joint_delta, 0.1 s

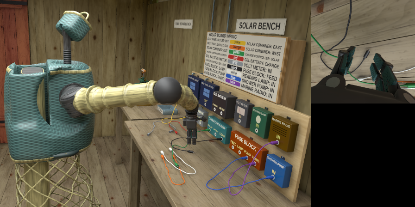R joints 117 52 53 112 95 58 -93, 731 -247 91, 18 12 -98, -52 -83 -20, 54. Torso joints 651. Base. Camera -95 -1675 726, 36 90 -26, 93 -36 5

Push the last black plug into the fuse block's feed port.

R504457482505492538599500 B500500500
